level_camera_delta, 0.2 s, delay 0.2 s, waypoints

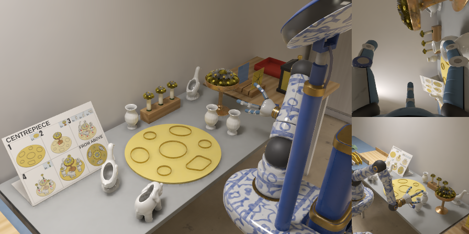R 366 909 1614, -75 -6 66, -50 71 -50, 142, tips 0 -82 147, 71 41 147, -71 41 147. Base. Camera 1130, 1 53 85, 100 -1 0

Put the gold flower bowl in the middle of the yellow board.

R501501501500500500500t500500500i500500500m500500500 B568419502
